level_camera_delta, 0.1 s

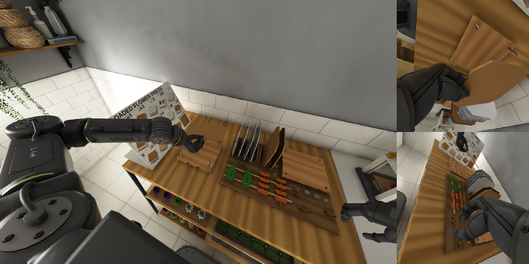R 413 416 83, 0 100 0, -52 0 85, 30, tips 13 18 105, 19 61 105, 5 60 106, -9 34 55, -18 33 50. L 12 404 392, 75 18 64, -7 -94 34, 0, tips 13 -33 105, 22 -43 105, 5 -45 105, -9 -36 47, -19 -35 43. Base. Head 26 43. Camera 1402, 0 68 73, 100 0 0

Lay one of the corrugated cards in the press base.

R500500500500500500501t500500500i500500500r500500500l500500500 L471542495517514511500t504478490i496511495m500508496r500500500l500500500 B500500500
